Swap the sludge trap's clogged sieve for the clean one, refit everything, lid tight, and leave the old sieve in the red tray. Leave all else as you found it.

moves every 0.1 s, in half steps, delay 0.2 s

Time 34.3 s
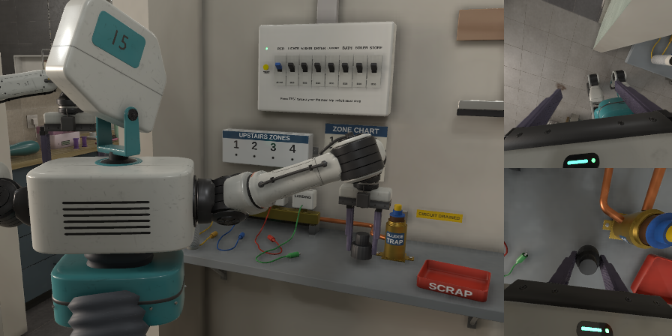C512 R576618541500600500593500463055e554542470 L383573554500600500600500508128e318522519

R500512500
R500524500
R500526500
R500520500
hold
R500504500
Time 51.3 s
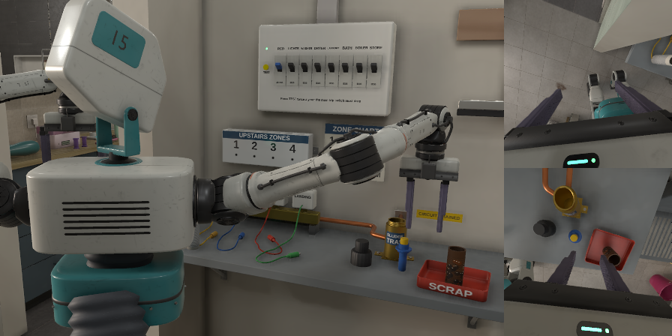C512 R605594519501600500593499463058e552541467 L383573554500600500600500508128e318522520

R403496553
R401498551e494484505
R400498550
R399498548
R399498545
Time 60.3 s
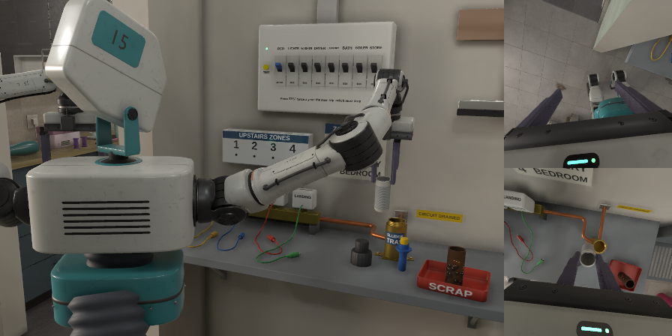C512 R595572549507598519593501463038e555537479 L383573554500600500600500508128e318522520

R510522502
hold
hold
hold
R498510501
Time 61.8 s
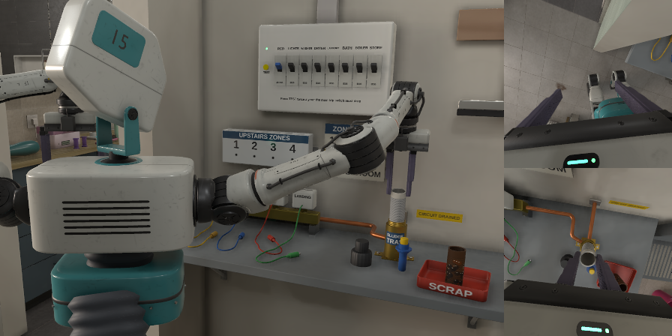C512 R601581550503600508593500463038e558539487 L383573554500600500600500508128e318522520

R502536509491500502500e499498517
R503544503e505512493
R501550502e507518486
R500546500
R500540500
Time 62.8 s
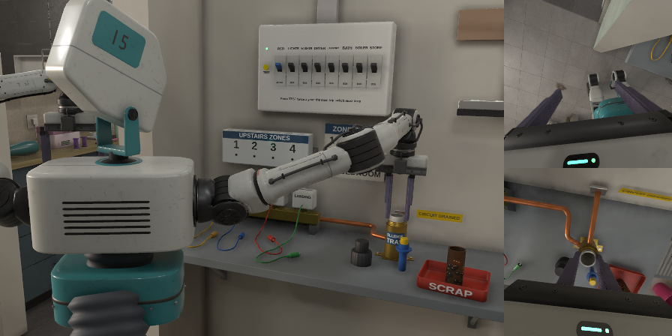C512 R602599552500600500593500463038e560542491 L383573554500600500600500508128e318522520

R500502500500500500516
hold
hold
hold
hold
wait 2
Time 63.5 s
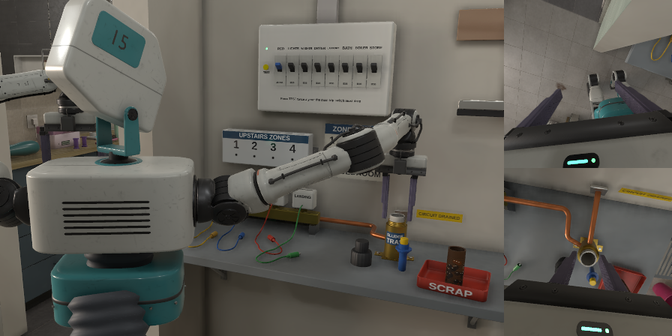C512 R602599552500600500593500463054e560542491 L383573554500600500600500508128e318522520

R500500500
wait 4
R502500499
hold
hold
hold
R499482498
R500464497
R499454487
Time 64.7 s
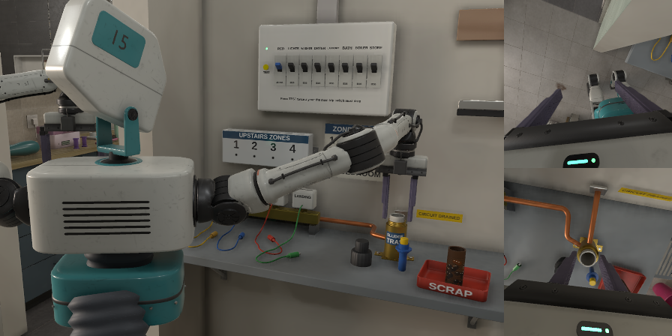C512 R602599552500600500593500463054e560542491 L383573554500600500600500508128e318522520

R496458471500500500494
R495482446
R495512425e483494432
R496532419
R494540426
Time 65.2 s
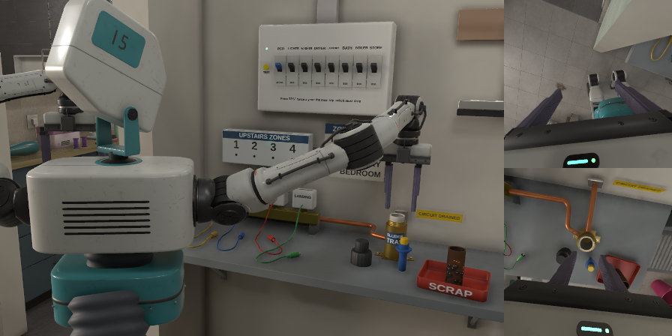C512 R602591541501600500593500463054e557539482 L383573554500600500600500508128e318522520

R495542451
R499536477498500501500
R500522494
hold
hold
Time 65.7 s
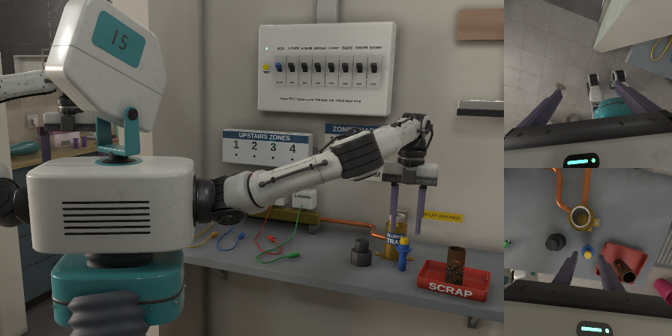C512 R601601529500600500593500463048e554541471 L383573554500600500600500508128e318522520

hold
R500518500
R500536500
R501542502
R500538500
R500524500
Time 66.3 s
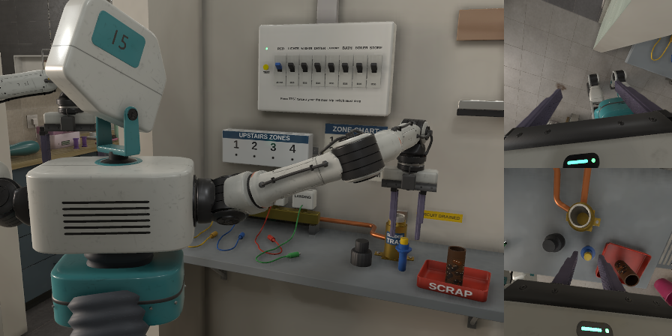C512 R601605529500600500593500463048e554542470 L383573554500600500600500508128e318522520

hold
hold
R500498500500500500460
R500500500500500500460
R500500500500500500460
hold
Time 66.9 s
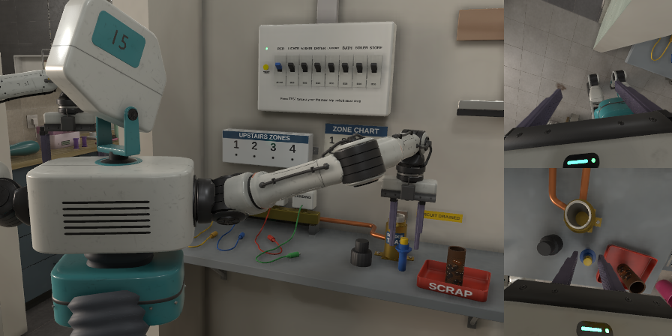C512 R601610530500600500593500463048e555544470 L383573554500600500600500508128e318522520

R500500500500500500464
hold
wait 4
R500482500
R500462500
R500438500
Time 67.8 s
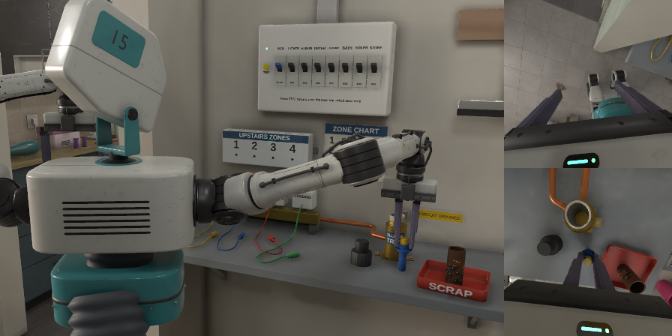C512 R601610530500600500593500463024e555544470 L383573554500600500600500508128e318522520

R500422500
R500416500
R500416503e493470522
R502420517e497468537
R503426537e501468552
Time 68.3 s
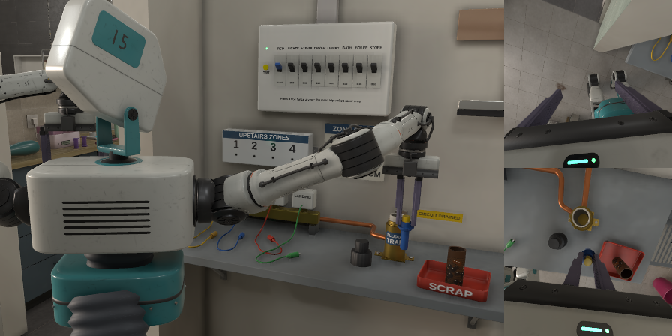C512 R601593530500600500593500463024e554539472 L383573554500600500600500508128e318522520

R503444561e496460572
R506460577e497464585
R507474578e500480582
R505490567
R503508543
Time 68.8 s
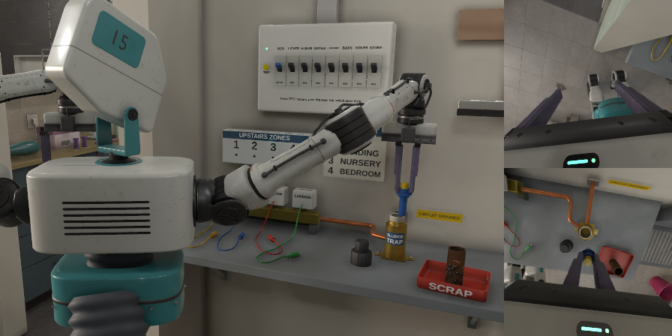C512 R602574544500600499593500463024e553529494 L383573554500600500600500508128e318522520

R501520520
R502516506
R501506502
hold
hold
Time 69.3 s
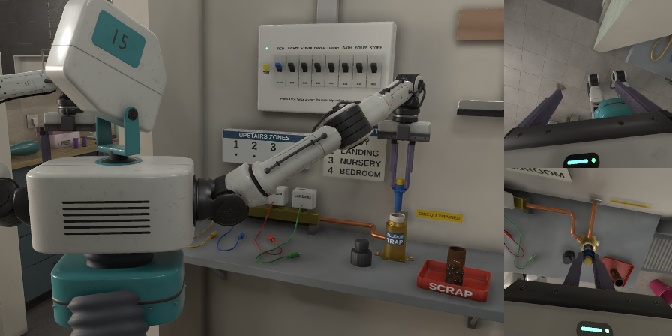C512 R602577552500600500593500463024e554530499 L383573554500600500600500508128e318522520

R502514499504500499500
R502532499507500496500
R500546500510500496500
R498552501512500495500
R498548501510500496500e502516456
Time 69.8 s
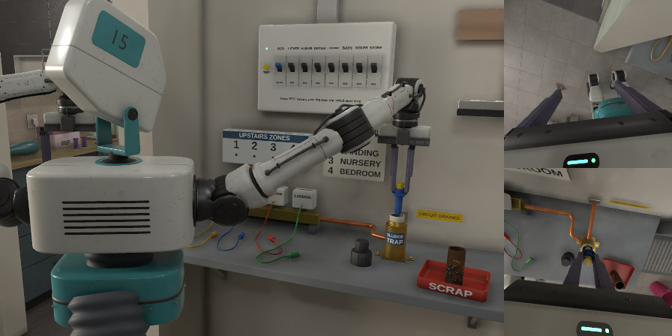C512 R603580552501600503593500463024e555532494 L383573554500600500600500508128e318522520

R499538498509500498500
R500528500
R500520500
R499510498
R498504494
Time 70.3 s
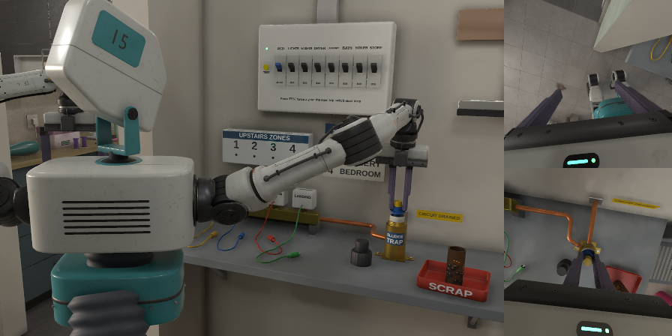C512 R602592552504599511593500463024e556537484 L383573554500600500600500508128e318522520

R498502494498500501500
R499500496496500501500
R500500497493500501500
R501502502490500504500
R503504503488500505500
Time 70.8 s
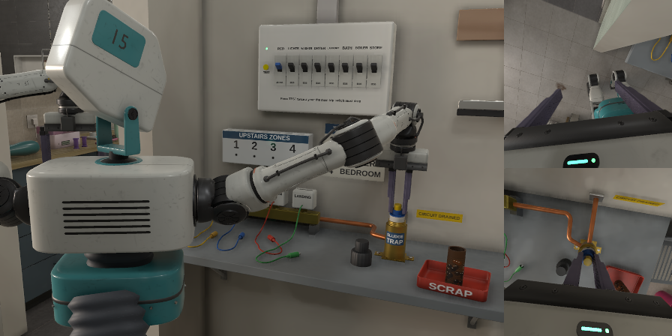C512 R602594551504600509593500463024e557536485 L383573554500600500600500508128e318522520

R501506504488500505500
R500504503493500504500
hold
R500502500500500500500
hold
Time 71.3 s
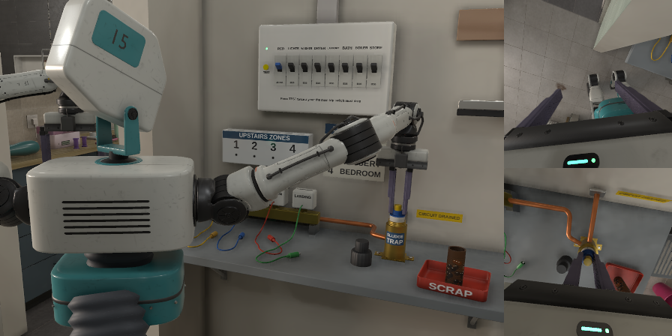C512 R602594552500600500593500463024e558537492 L383573554500600500600500508128e318522520

R500502500500500500516
hold
hold
hold
hold
hold
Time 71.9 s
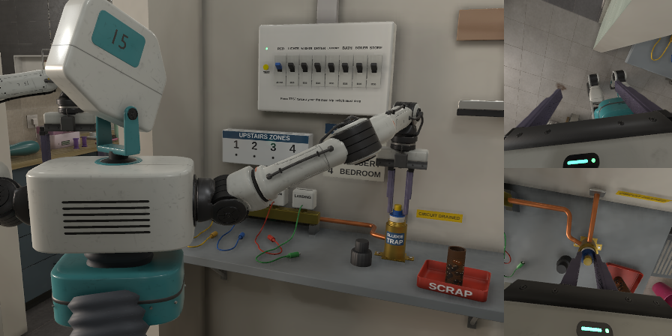C512 R602595552500600500593500463039e558537492 L383573554500600500600500508128e318522520

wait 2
R500480500
R500458500
R500436500
R496426498500500500539
R479446491e483474499
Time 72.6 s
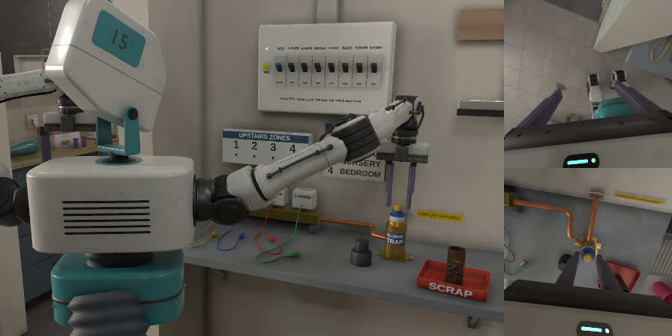C512 R602586552500600500593500463040e557535494 L383573554500600500600500508128e318522520

R463482485e485482471
R446520475e489496438
R433546468
R426560466
R428564469
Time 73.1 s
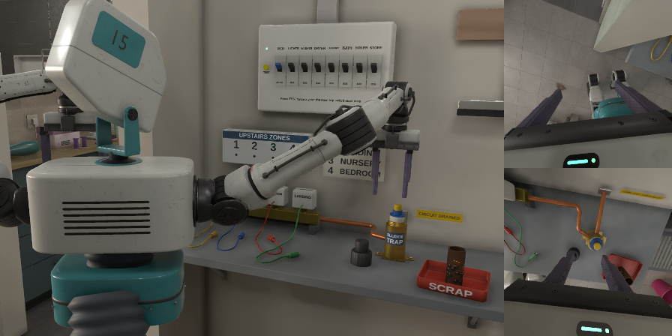C512 R593583548500600500593500463076e554531488 L383573554500600500600500508128e318522519

R441574475
R456578480
R477568488e497508484
R490550495
R496526498
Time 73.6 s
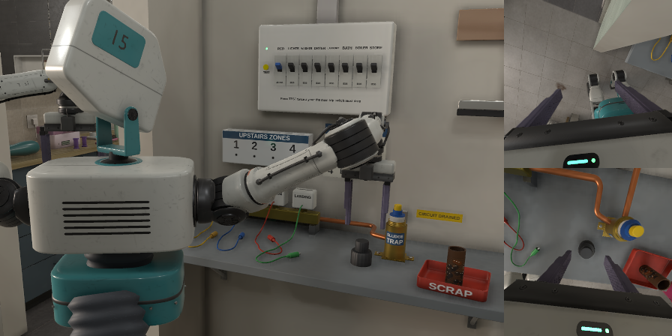C512 R577602541500600501593500463079e551535471 L383573554500600500600500508128e318522520

hold
hold
R500516500
R500536500
R502552499
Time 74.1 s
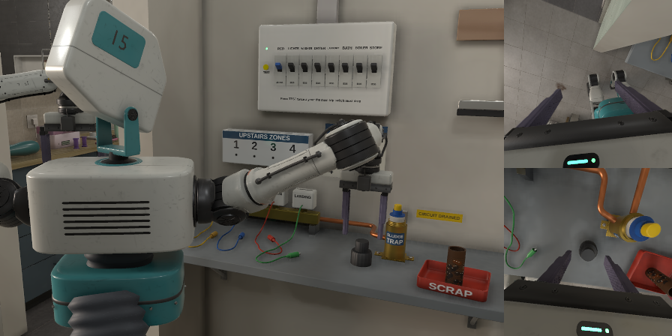C512 R576607541500600501593500463079e550536470 L383573554500600500600500508128e318522519

R500558500
R500554500
R500542500
R501522502
R500506500
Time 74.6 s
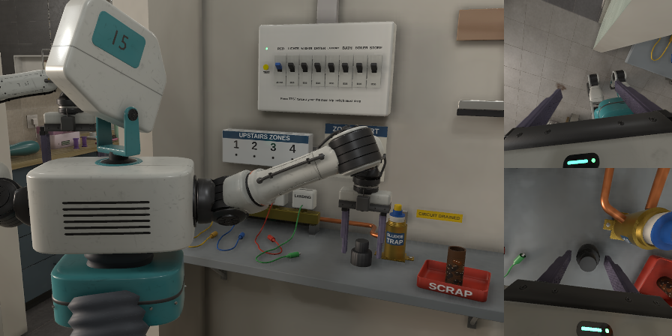C512 R577622540500600500593500463079e553539471 L383573554500600500600500508128e318522519

hold
R500500500500500500460
R500500500500500500460
R500500500500500500460
R500500500500500500460
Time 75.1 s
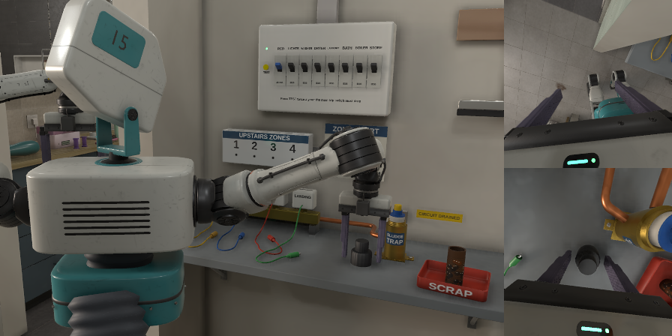C512 R577623541500600500593500463077e553539471 L383573554500600500600500508128e318522519

R500500500500500500490
R500500500500500500490
R500500500500500500490
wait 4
R500480500
R500458500
R500436500
R500418500
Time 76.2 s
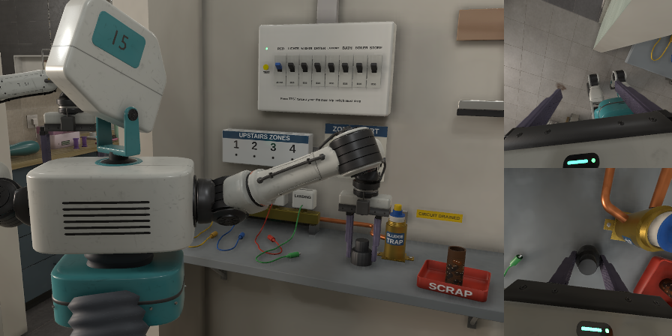C512 R577622541500600500593500463055e553539471 L383573554500600500600500508128e318522519

R500410500
R501410502
R507412502498496501500
R515416505498488501500
R527436513500478500500e506488529
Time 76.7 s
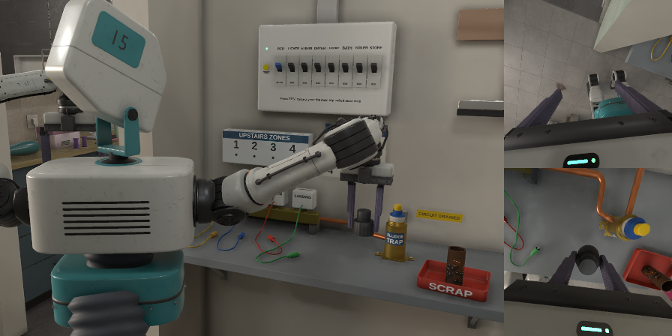C512 R577600541500600501593500463055e550534470 L383573554500600500600500508128e318522520

R540458518500470500500
R544474520500466500500
R547480520500464497500
R547482520500464497500
R544484520500466500500e507494544
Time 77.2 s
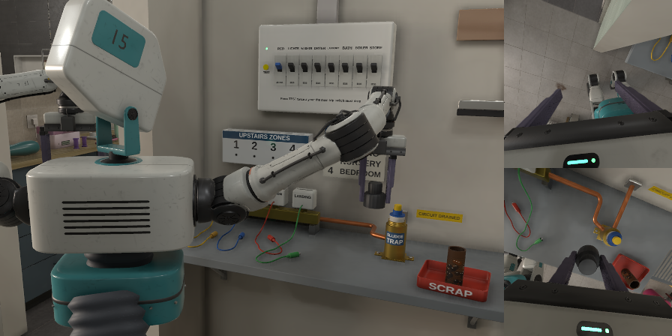C512 R585584544499600500599501484055e553533479 L383573554500600500600500508128e318522520

R545484522500466500500e499484548
R544484520500466497500e502492546
R539492517500470497500e506502537
R532500512502476499500
R521514509502484499500
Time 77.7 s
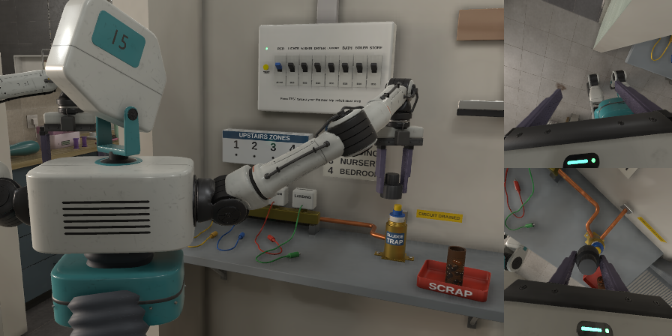C512 R597579550499600499598501517055e555532491 L383573554500600500600500508128e318522520

R511524506502490499500
R505518503
hold
R500500500
hold
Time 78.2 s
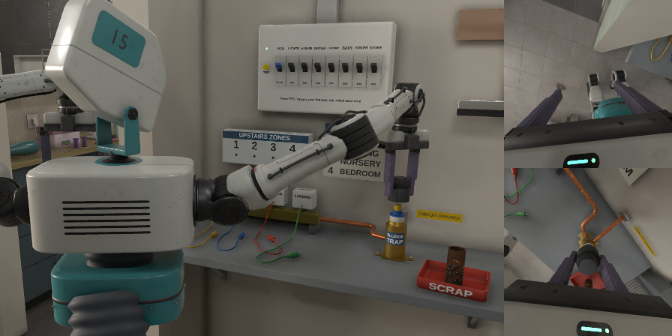C512 R602582552500600500595500531055e557535495 L383573554500600500600500508128e318522520

R500502500
R500518500
R500536500
R500552500
R500560500
R500550500
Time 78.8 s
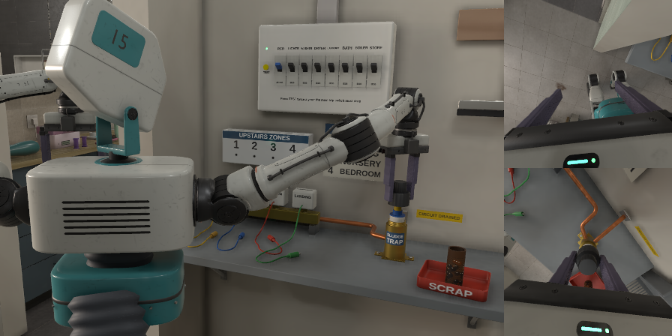C512 R602586552500600500595500531055e558537494 L383573554500600500600500508128e318522520

R498532501
R498514501
R500504500e497494503
hold
hold
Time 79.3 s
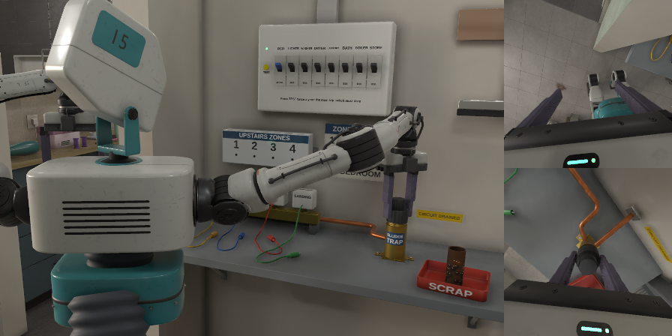C512 R602597552500600500595500531055e560541491 L383573554500600500600500508128e318522520

R500502500500524500500
R500502500500552500500
R500502500498578501500
R500502500498594501500
R500502500500600500500e490476504
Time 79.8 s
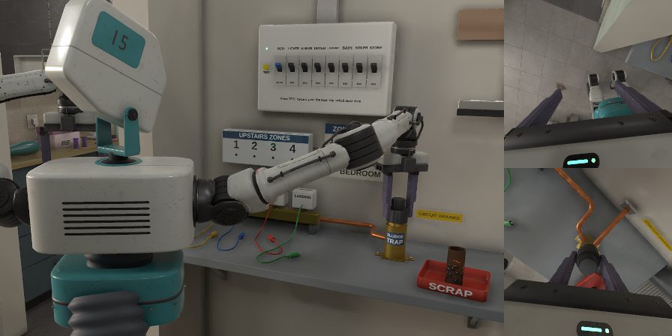C512 R602597552500600500600500505055e559539491 L383573554500600500600500508128e318522519

R500502500498600501500
R500502500498600501500
R500502500500602500500e488478508
R500502500500602500500
R500502500498600501500
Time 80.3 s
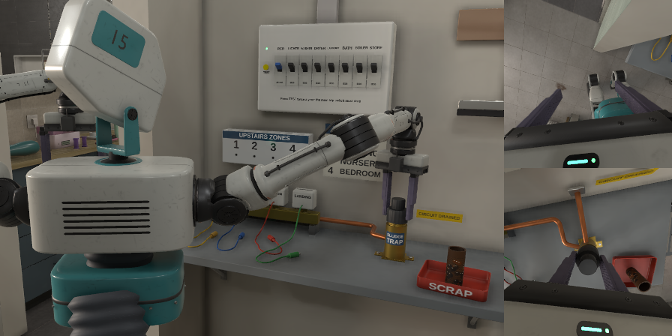C512 R602597552500600500570500428055e557535492 L383573554500600500600500508128e318522520

R500502500498600501500e488478513
R500502500500600500500
R500502500500600500500
R500502500498602501500e485478519
R500502500500602500500e491486511
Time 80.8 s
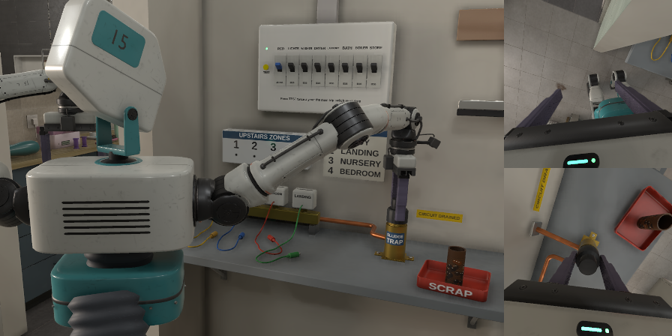C512 R602597552500600500481500402055e553528495 L383573554500600500600500508128e318522520

R500502500500600500500
R500502500500600500500e501502502
R500502500500600500500e505506496
R500502500501600502500
R500502500500598500500
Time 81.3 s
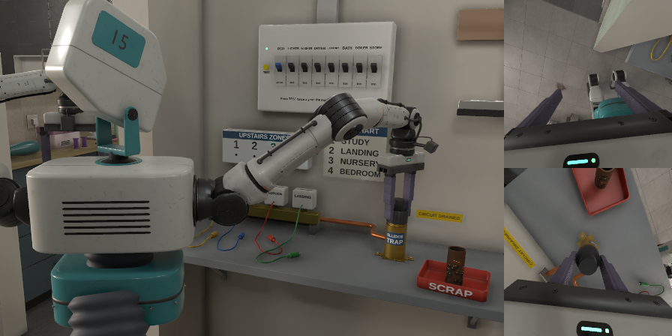C512 R602597552501600500405500468055e551526497 L383573554500600500600500508128e318522520

R500502500500578500500
R500502500500552500500
R500502500500528500500
hold
hold
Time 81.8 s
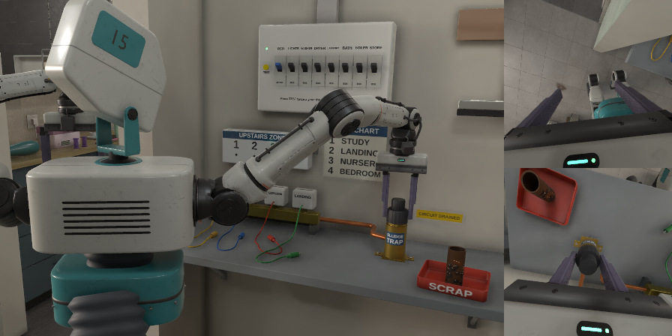C512 R602598552500600500406501535055e549523499 L383573554500600500600500508128e318522520

R500500500500498500512
hold
R500500500500496500500
R500500500500492500500
R500500500500472500500
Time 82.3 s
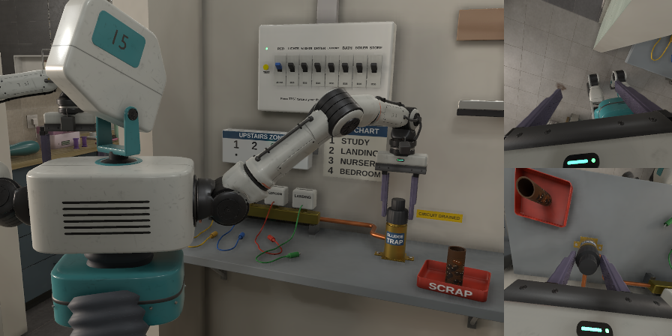C512 R602598552500600500408501538067e549523499 L383573554500600500600500508128e318522520

R500500500500444500500
R500500500501418502500
R500500500501400502500
R503500500500394500500
R500500500500392500500e512520490
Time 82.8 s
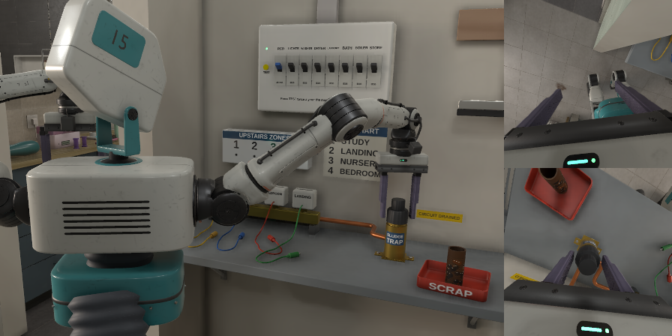C512 R602598552500600500400500499067e551526497 L383573554500600500600500508128e318522520

R500500500500392500500
R498498501500390500500
R500500500500390500500
R500502500500392500500e510520494
R500502500500392500500
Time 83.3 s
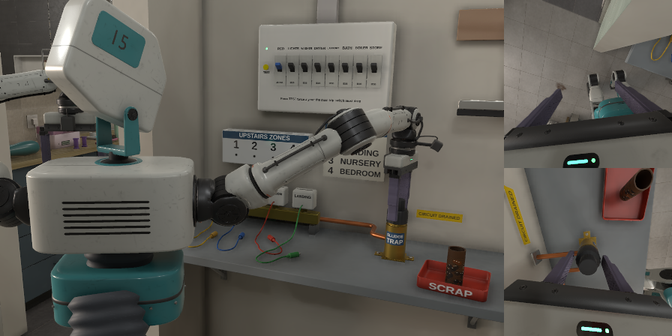C512 R602597552500600500458500409067e556534492 L383573554500600500600500508128e318522520

R500500500499392498500
R500500500500392500500
R500500500500392500500e507516496
R500500500500392500500
R500500500500390500500
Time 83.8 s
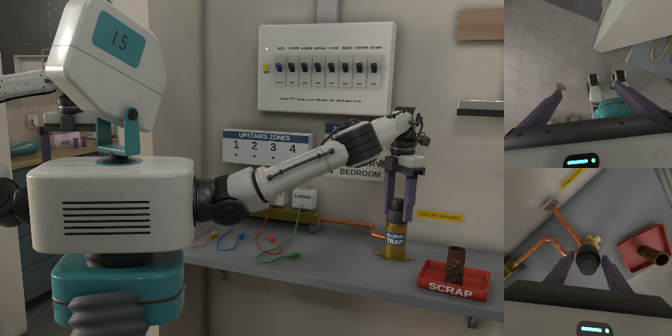C512 R602598552500600500556500417067e559540491 L383573554500600500600500508128e318522520

R500500500500390500500
R500500500500392500500e504512499
R500500500500392500500
R500500500500392500500
R500500500502392499500
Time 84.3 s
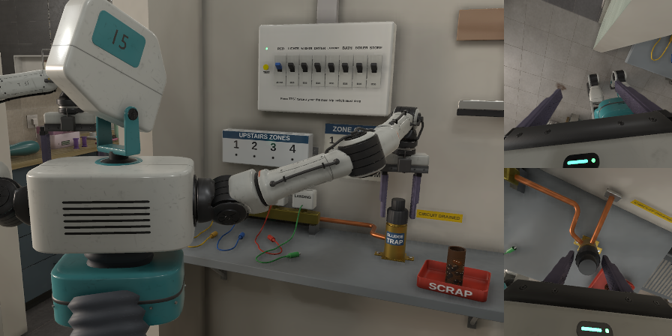C512 R602597552499600500600501496067e561544491 L383573554500600500600500508128e318522520

R500500500502390499500
R500500500499390498500e501506502
R500500500499392498500
R500500500500392500500
R500500500501392502500
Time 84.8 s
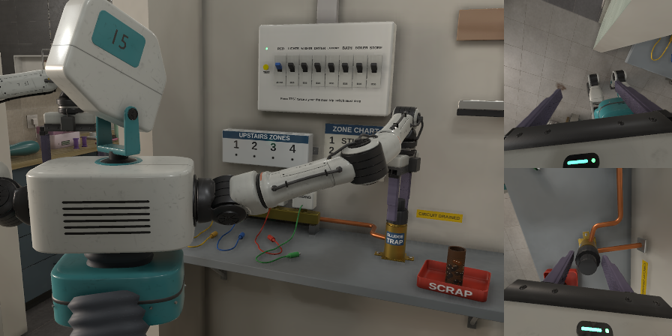C512 R602598552500600500545500589067e562548491 L383573554500600500600500508128e318522520

R500502500500392500500
R500500500500396500460
R500500500500416500460
R500500500500442500460e499498498
R500500500500470500500
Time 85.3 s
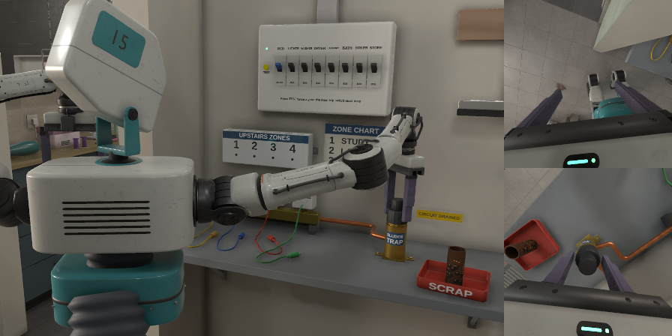C512 R602597552500600500457500590067e563551491 L383573554500600500600500508128e318522520

R500500500500494500460
R500500500500526500490
R500500500500556500490
R500500500500582500490e490474495
R500500500500600500500
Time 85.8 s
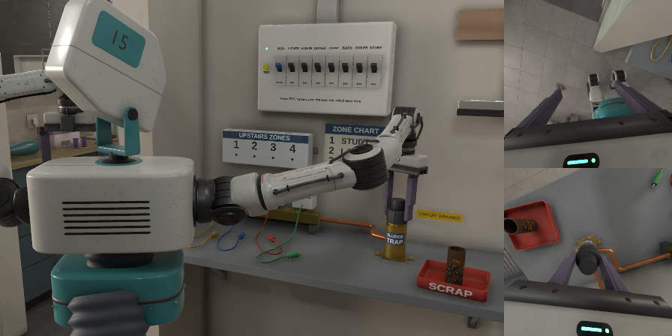C512 R602598552500600500441500580055e563551491 L383573554500600500600500508128e318522520

R500500500500608500500e492476499
R500500500500610500500
R500500500500610500500
R500500500500608500500
R500500500500608500500e493482501
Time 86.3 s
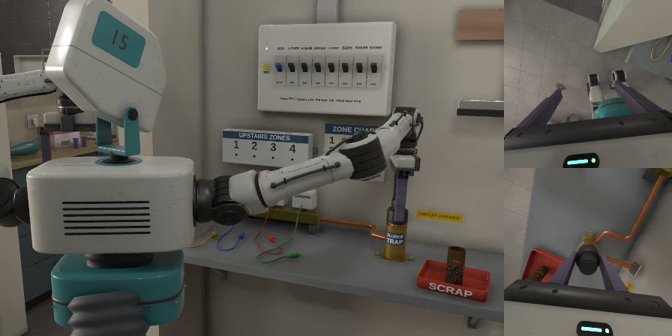C512 R602598552500600500538500593055e561544491 L383573554500600500600500508128e318522520

R500500500500610500500
R500500500500610500500
R500500500500608500500e493480504
R500500500500608500500
R501500502500610500500
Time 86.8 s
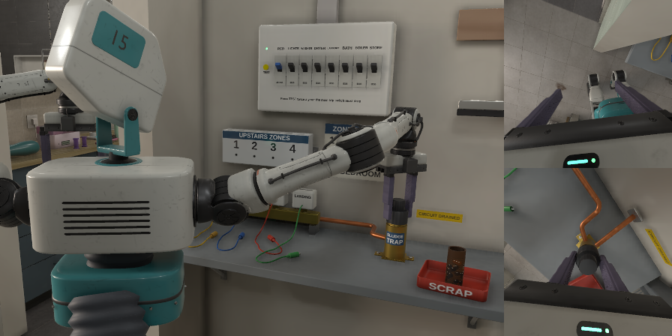C512 R602598552500600500597500525055e560541491 L383573554500600500600500508128e318522519

R501500502500610500500e491478508
R501500502500608500500
R501500502500608500500
R501500502500610500500
R501500502500610500500
